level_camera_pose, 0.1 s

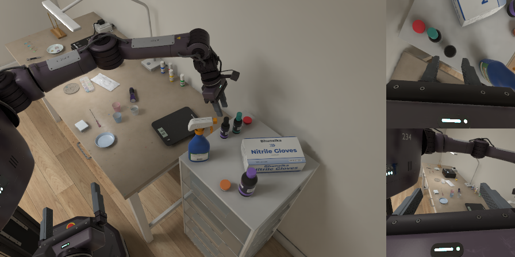R -266 565 256, -33 7 94, 88 -33 34, 110. L 109 753 713, 32 94 -14, -41 0 -91, 42. Camera 1038, 0 77 63, 100 0 0
R433641314467507594588467534110 L527688428532594486459500409042

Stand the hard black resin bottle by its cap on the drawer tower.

R434641314 L524680429532594486459500409042
